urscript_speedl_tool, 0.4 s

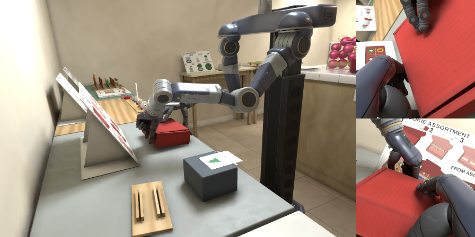R -40 341 998, -24 79 -56, -79 -49 -36, 96, tips 19 -10 123, 21 104 125, 4 108 125, -12 109 121, -28 104 102. L -143 353 881, -24 97 -10, 39 0 -92, 25, tips 15 -19 124, 15 -74 125, 7 -43 74, -10 -40 66, -22 -39 59. Base. Camera 397, -2 30 95, 100 6 0

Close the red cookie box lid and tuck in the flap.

speedl(in_tool([0.001, -0.012, -0.005, 0.04, 0.01, 0.00]), a=5) # right
rq_move(0) # right
set_thumb([0.005, -0.003, 0.000]) # right
set_index([0.000, 0.000, 0.000]) # right
set_middle([0.001, -0.003, -0.002]) # right
set_ring([-0.002, -0.002, -0.001]) # right
set_little([0.000, 0.000, 0.000]) # right
speedl(in_tool([0.000, 0.000, 0.000, 0.00, 0.00, 0.00]), a=5) # left
rq_move(191) # left
set_thumb([0.000, 0.000, 0.000]) # left
set_index([0.000, 0.000, 0.000]) # left
set_middle([0.000, 0.000, 0.000]) # left
set_ring([0.000, 0.000, 0.000]) # left
set_little([0.000, 0.000, 0.000]) # left
set_base([0.000, 0.000, 0.000])
